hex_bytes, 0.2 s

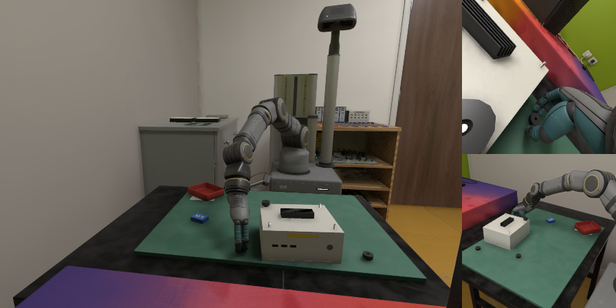R 23 325 524, 0 100 0, -7 0 -100, 27, tips 13 20 104, 20 59 105, 6 60 105. Base. Camera 1010, 0 21 98, 100 0 0

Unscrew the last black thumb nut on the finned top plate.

8018017D38008008009A87FE7F18008008117F77F380A7FA800800800
